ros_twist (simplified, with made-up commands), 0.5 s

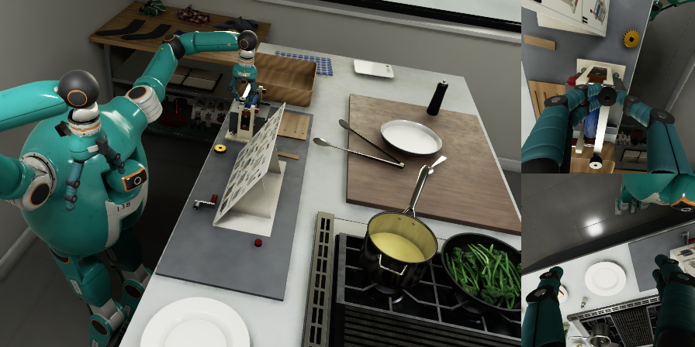R 277 -265 406, 0 0 -100, 0 100 0, 126, tips 0 -75 146, 12 74 147, -12 74 147. L 226 587 210, -1 1 -100, -94 -35 0, 17, tips 0 18 145, 12 -16 146, -12 -15 146. Base. Camera 870 -828 1078, -27 73 -62, 90 42 10

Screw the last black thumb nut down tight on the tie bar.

right_twist: {linear: {x: 0.000, y: 0.000, z: 0.000}, angular: {x: 0.00, y: 0.00, z: 0.00}}
right_gripper: {position: 0.126}
right_thumb: {thumb_x: 0.000, thumb_y: 0.000, thumb_z: 0.000}
right_index: {index_x: 0.000, index_y: 0.000, index_z: 0.000}
right_middle: {middle_x: 0.000, middle_y: 0.000, middle_z: 0.000}
left_twist: {linear: {x: 0.001, y: -0.001, z: 0.004}, angular: {x: 0.00, y: -0.01, z: 0.33}}
left_gripper: {position: 0.023}
left_thumb: {thumb_x: 0.000, thumb_y: 0.046, thumb_z: 0.018}
left_index: {index_x: 0.000, index_y: -0.035, index_z: 0.012}
left_middle: {middle_x: 0.000, middle_y: -0.035, middle_z: 0.012}
cmd_vel: {linear: {x: 0.000, y: 0.000}, angular: {z: 0.000}}
